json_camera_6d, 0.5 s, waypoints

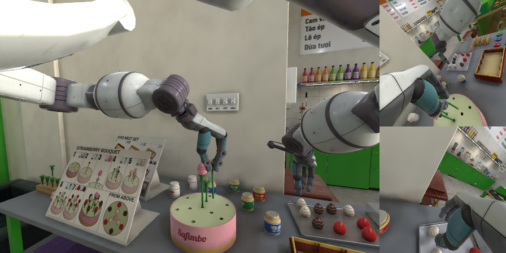R 455 250 743, 2 99 11, 77 -8 63, 45, tips 21 25 153, 34 90 155, 9 91 155. L 70 120 573, 4 99 16, -85 12 -51, 0, tips 22 -46 152, 34 -64 154, 9 -69 154. Base. Camera 417, -2 -100 -9
{"right": {"position": [0.455, 0.250, 0.743], "rotation": [-0.633, -0.069, 0.771, 0.774, -0.082, 0.628], "gripper": 0.045, "thumb": [0.021, 0.025, 0.153], "index": [0.034, 0.090, 0.155], "middle": [0.009, 0.091, 0.155]}, "left": {"position": [0.070, 0.120, 0.573], "rotation": [0.517, 0.117, -0.848, -0.855, 0.118, -0.505], "gripper": 0.000, "thumb": [0.022, -0.046, 0.152], "index": [0.034, -0.064, 0.154], "middle": [0.009, -0.069, 0.154]}, "base": [0.000, 0.000, 0.000]}

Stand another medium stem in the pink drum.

{"right": {"position": [0.455, 0.250, 0.742], "rotation": [-0.633, -0.069, 0.771, 0.774, -0.081, 0.628], "gripper": 0.045, "thumb": [0.021, 0.026, 0.153], "index": [0.033, 0.091, 0.155], "middle": [0.009, 0.091, 0.155]}, "left": {"position": [0.069, 0.156, 0.577], "rotation": [0.515, 0.127, -0.848, -0.856, 0.124, -0.501], "gripper": 0.000, "thumb": [0.022, -0.059, 0.148], "index": [0.032, -0.057, 0.151], "middle": [0.009, -0.061, 0.150]}, "base": [0.000, 0.000, 0.000]}
